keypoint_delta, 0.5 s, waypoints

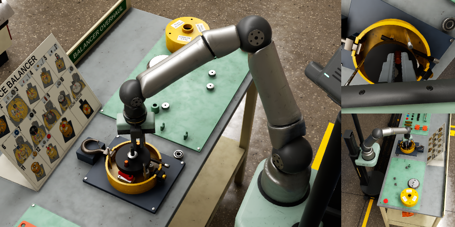R -116 1197 963, 0 100 0, 100 0 4, 11. Camera 2236, -1 74 67, 100 1 0

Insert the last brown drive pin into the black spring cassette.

R500498500490500500510500500
